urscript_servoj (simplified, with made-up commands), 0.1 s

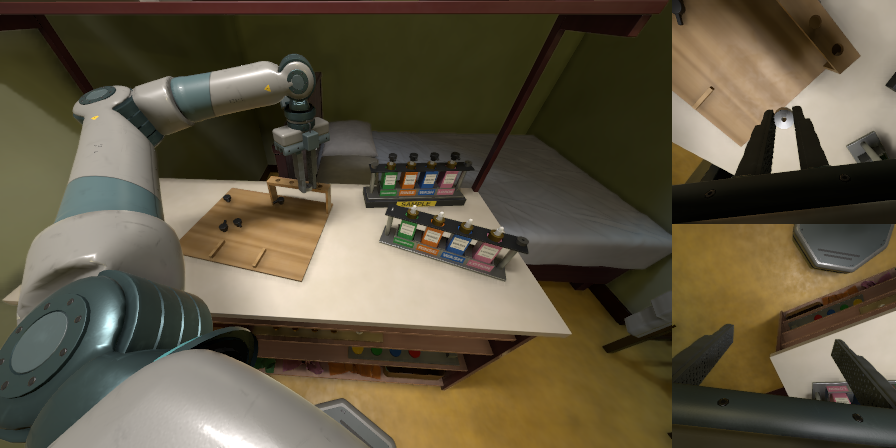R joints 117 58 -92 127 -65 98 -109, 439 -282 258, 0 0 -100, 0 100 0, 128. L joints 108 67 -95 113 -79 98 120, 514 408 192, 0 0 -100, 96 -27 -1, 23. Torso joints 685. Base. Head 34 44. Camera 123 47 554, 59 40 -70, 56 -83 0
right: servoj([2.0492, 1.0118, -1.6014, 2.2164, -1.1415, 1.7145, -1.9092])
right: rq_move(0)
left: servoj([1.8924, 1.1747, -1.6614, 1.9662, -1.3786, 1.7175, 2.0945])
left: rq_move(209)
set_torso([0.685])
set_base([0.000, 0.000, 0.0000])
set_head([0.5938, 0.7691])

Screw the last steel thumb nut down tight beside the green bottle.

right: servoj([2.0492, 1.0130, -1.6011, 2.2171, -1.1408, 1.7139, -1.9095])
left: servoj([1.8793, 0.9750, -1.6798, 1.8927, -1.3649, 1.6515, 2.4042])
left: rq_move(254)
set_base([0.000, 0.000, -0.0004])
